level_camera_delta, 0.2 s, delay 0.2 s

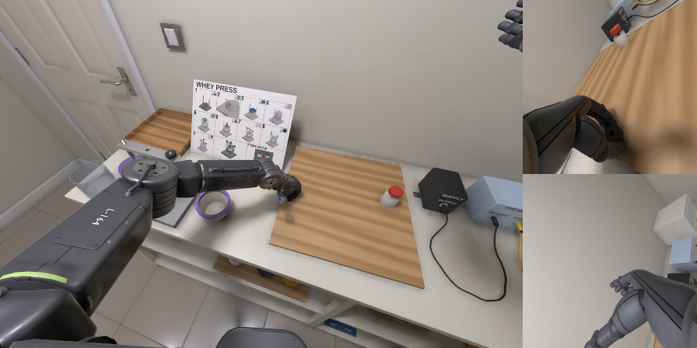R 335 50 369, -24 0 97, 92 33 23, 81, tips 13 -10 103, 18 89 104, 3 90 105, -11 90 102, -24 88 86. L 102 611 423, 0 100 0, -85 0 -52, 23, tips 13 -20 104, 20 -56 105, 5 -56 105, -8 -34 54, -18 -33 49. Base. Camera 1493, 0 75 66, 100 0 0

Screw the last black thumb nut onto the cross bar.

R500500500500500500500 L485464501500493500484t501487497i499507499m500507498r500500497l500500497 B500500500
